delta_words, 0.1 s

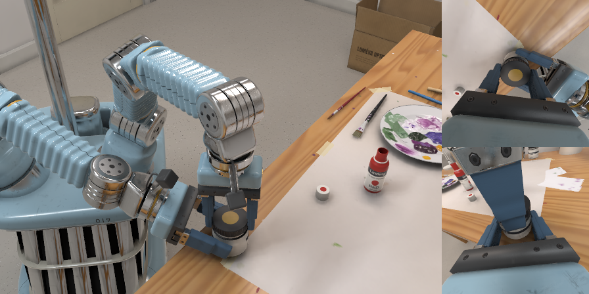R 10 659 538, 91 34 -22, -23 -1 -97, 61. L 15 618 538, 1 100 -2, -99 1 11, 58. Camera 683, 0 65 76, 100 0 0

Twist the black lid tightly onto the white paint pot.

R right 1 near 3 tipaway 1 close 10 L right 1 down 3 away 1 tipleft 1 close 10
